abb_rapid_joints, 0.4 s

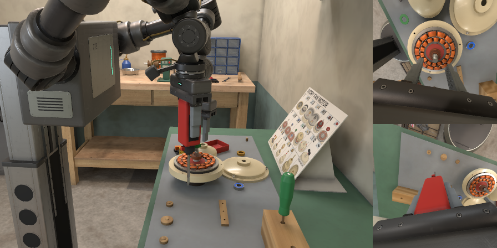R joints 131 39 -116 130 -71 24 145, 416 -261 294, 0 0 -100, -54 84 0, 42. L joints 109 -1 -108 108 -67 12 82, 424 0 181, 0 0 -100, 89 -46 0, 50. Torso joints 751. Base. Camera 463 -956 539, -7 95 -32, 100 8 2
T_ROB_R: MoveAbsJ [131.0,38.8,-116.4,129.8,-70.7,24.2,145.3], vmax, fine, tool0;
T_ROB_R: g_MoveTo 41.8;
T_ROB_L: MoveAbsJ [108.7,-1.3,-108.2,108.4,-66.8,12.0,81.7], vmax, fine, tool0;
T_ROB_L: g_MoveTo 50.0;
Set_torso [751.2];
Set_base [0.0,0.0,0.0];

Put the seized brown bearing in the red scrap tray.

T_ROB_R: MoveAbsJ [131.1,38.7,-116.4,129.7,-70.7,24.3,145.3], vmax, fine, tool0;
T_ROB_R: g_MoveTo 29.6;
T_ROB_L: MoveAbsJ [107.5,-1.5,-109.0,108.0,-66.5,10.8,81.4], vmax, fine, tool0;
